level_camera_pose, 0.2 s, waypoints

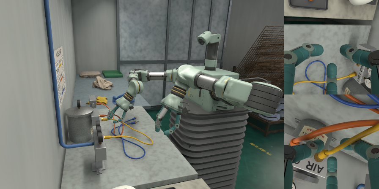R -170 485 1093, -59 78 -17, 28 0 -96, 29, tips 0 -22 146, 22 12 147, -18 11 146. L 86 364 726, -40 89 -23, -52 -43 -74, 32, tips 0 24 146, 21 -12 147, -21 -12 147. Base. Camera 608, 1 29 96, 100 -3 0
R457621523441578483528500404029t500500500i500500500m500500500 L521591432460589477448457426032t500500500i500500500m500500500 B500500500

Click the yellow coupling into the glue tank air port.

R457621523441579482528500404015t500508501i492496500m506495501 L522591432459589477448457426031
